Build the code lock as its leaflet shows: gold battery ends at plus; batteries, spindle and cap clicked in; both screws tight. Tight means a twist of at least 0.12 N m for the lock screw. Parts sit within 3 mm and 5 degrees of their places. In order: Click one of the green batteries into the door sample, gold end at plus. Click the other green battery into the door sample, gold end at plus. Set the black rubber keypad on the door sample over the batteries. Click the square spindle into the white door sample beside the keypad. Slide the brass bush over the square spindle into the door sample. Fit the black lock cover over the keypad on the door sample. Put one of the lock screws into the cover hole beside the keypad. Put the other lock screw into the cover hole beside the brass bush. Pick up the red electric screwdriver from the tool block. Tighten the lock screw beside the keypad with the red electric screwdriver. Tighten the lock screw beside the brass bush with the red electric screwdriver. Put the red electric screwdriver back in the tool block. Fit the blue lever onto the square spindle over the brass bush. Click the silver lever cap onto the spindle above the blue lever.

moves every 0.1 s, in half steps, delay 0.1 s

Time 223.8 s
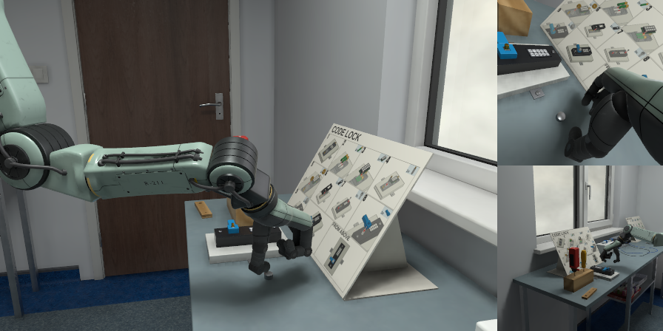C514 R516586413501600504576497565028t522522631i523585630m508552589r487548580e411529404

Rt500508499i500496500
Rt500502501
Rt501496500i501496499m500500499r500500499
Rt500497500i500499500m500500501r500500501
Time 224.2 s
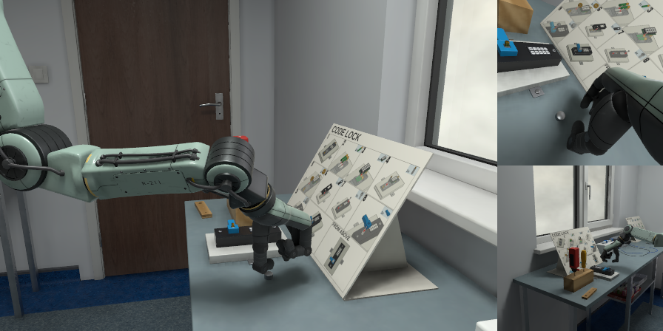C514 R516586413502600502576497565015t522532629i523580631m508552589r487548580e411529404

R499502502t500502499r500500501
R495506504t500504500m500500501r500500501
R492512507t500501500
R487522515t500501499i500498499m500500498r500500498
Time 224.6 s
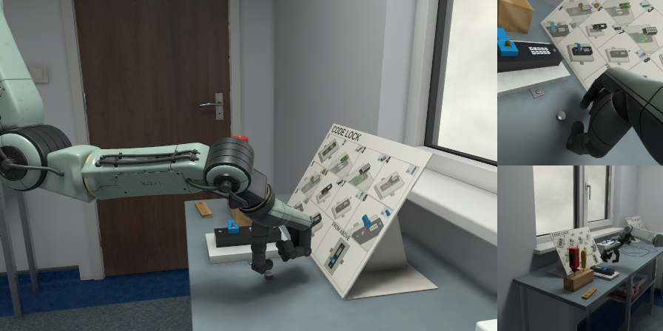C514 R516587414502600502576497565015t522531629i523579631m508552590r487548580e410529404

R483530520497502500500t500502500i500501500m500501500r500500499
R485534517i500501500
R490532510500500500500m500500501
R495526504
